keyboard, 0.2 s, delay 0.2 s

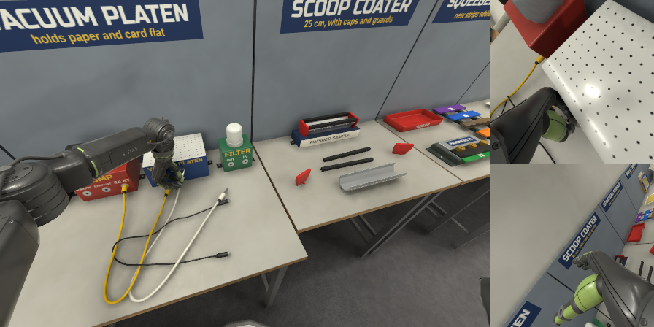R 146 -28 416, -66 19 73, 74 3 67, 96, tips 15 -12 123, 21 106 124, 4 106 125, -13 107 122, -28 104 102. L -241 536 472, 47 88 11, 85 -48 19, 5, tips 3 -38 122, 22 -53 125, 5 -63 128, -12 -49 122, -28 -51 109. Base. Camera 1402, 0 69 72, 100 0 0

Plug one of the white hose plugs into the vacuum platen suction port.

L> a1 r1 w5 x5 thumb 3 -17 -15 index -1 10 -7 middle 0 6 -4
